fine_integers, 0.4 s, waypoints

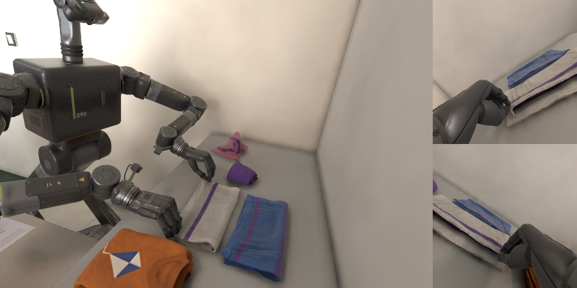R 552 -124 828, 47 19 -86, 85 15 50, 0, tips 14 38 126, 17 52 126, 4 51 126, -13 47 122, -28 49 110. L 509 130 835, 51 -2 -86, -85 -15 -50, 0, tips 14 -48 121, 22 -59 126, 4 -51 124, -13 -51 122, -27 -52 109. Base. Camera 842 -541 1304, -38 83 -40, 89 45 9
55226,-12424,82837,17739,21755,6787,0,1422,3789,12562,1673,5196,12578,375,5056,12612,-1264,4663,12189,-2809,4932,10965,50933,13019,83503,-20824,17919,-5851,0,1415,-4766,12106,2165,-5864,12580,385,-5129,12377,-1262,-5090,12187,-2747,-5242,10908,0,0,0

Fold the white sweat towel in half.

54864,-12472,82724,17804,21764,6808,4,1778,6686,11328,1975,3509,11874,451,4237,12160,-1260,4705,12167,-2798,4979,10964,50756,13017,83510,-20770,18005,-5890,0,1712,-6078,11480,2001,-4518,12053,418,-4989,12204,-1263,-5177,12189,-2748,-5237,10909,70,20,0
